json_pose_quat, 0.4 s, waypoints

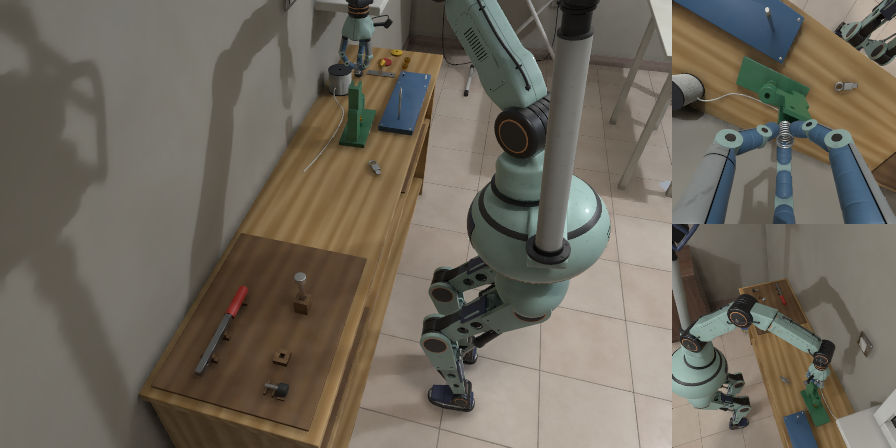R 457 -357 253, 0 1 -100, 3 100 1, 16, tips 0 -14 146, 14 8 146, -15 9 146. Base. Camera 89 1068 1018, 22 -68 -70, -96 -28 -2
{"arm": {"position": [0.457, -0.357, 0.253], "rotation": [0.001, -0.015, -1.000, -0.006], "gripper": 0.016, "thumb": [0.000, -0.014, 0.146], "index": [0.014, 0.008, 0.146], "middle": [-0.015, 0.009, 0.146]}, "base": [0.000, 0.000, 0.000]}

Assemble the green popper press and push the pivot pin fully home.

{"arm": {"position": [0.460, -0.406, 0.187], "rotation": [-0.005, 0.021, -1.000, -0.006], "gripper": 0.001, "thumb": [0.000, -0.007, 0.143], "index": [0.004, 0.001, 0.141], "middle": [-0.005, 0.004, 0.141]}}
